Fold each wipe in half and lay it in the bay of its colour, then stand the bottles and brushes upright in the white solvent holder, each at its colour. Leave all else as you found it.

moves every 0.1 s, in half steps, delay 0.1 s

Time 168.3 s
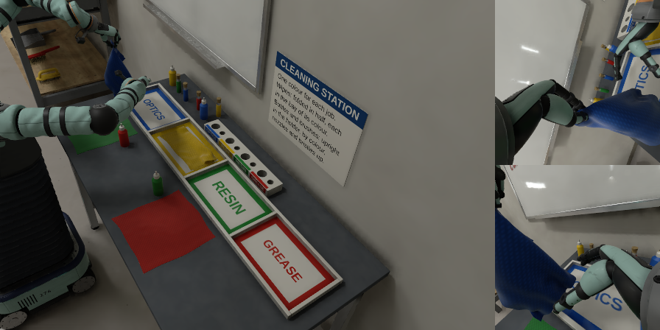C543 R397728602439557555566498575080t513491604i517587605m504587606e401690488 L377694618501592540404513474000t513469605i518457606m503458605e289655631

R505494507501484504500e492546522 L498496498500514498500
R505494507500486502500e491538524 L496496501500512500500
R501492506502488502500e491536524 L496498501500510500500
R499496504502492502500e490544520 L498498498498508500500
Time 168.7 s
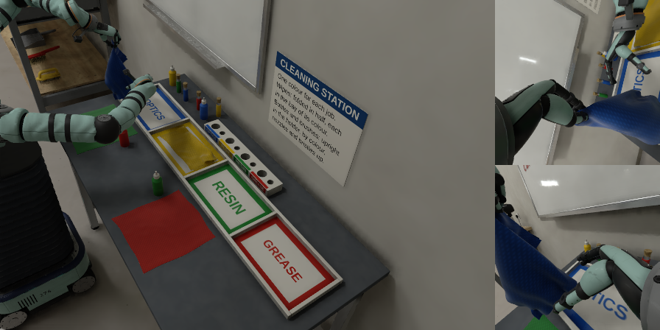C543 R399727604430554547555500583080t513491604i517587605m504587606e400700492 L377694618505592540402513484000t513469605i518457606m503458605e286656634

R502496502500496502500e489544516
R502498498e492526512 L498498498500502500500
Re497508507
hold
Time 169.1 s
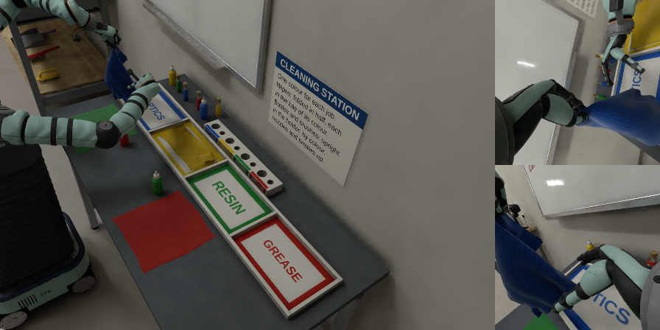C543 R399727604427553544552500586080t513491604i517587605m504587606e398707494 L377694618507592539402512488000t513469605i518457606m503458605e285657634

hold
hold
hold
hold
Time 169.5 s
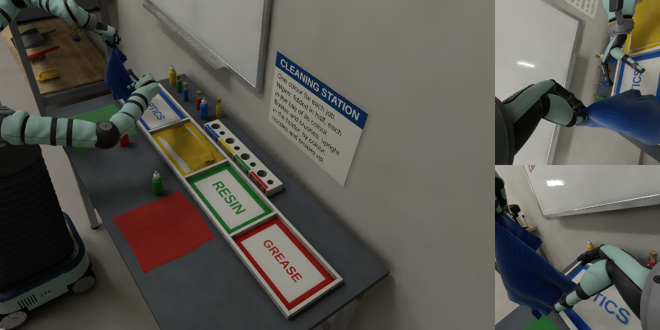C543 R399727604427553544552500585080t513491604i517587605m504587606e398707494 L377694618507592539402513488000t513469605i518457606m503458605e285657634

R498496498
hold
hold
hold
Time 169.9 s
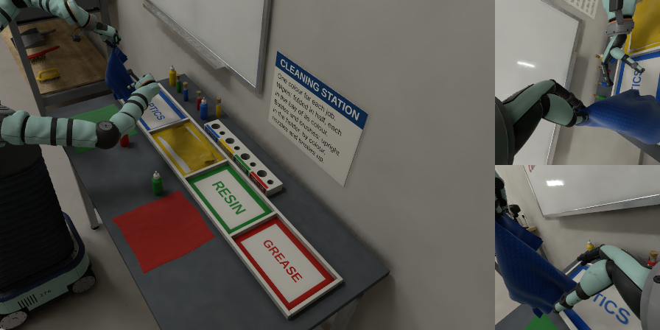C543 R399727604428553544552500585080t513491604i517587605m504587606e398707494 L377694618507592539402512488000t513469605i518457606m503458605e285657634

hold
hold
hold
hold
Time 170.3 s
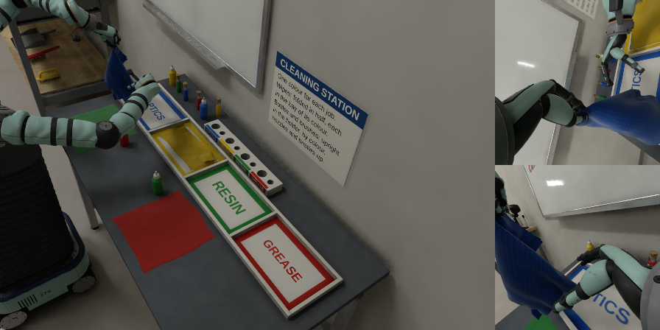C543 R399727604428553544552500585080t513491604i517587605m504587606e398707494 L377694618507592539402512488000t513469605i518457606m503458605e285657634

hold
hold
R492500502
R487504507
R480508512
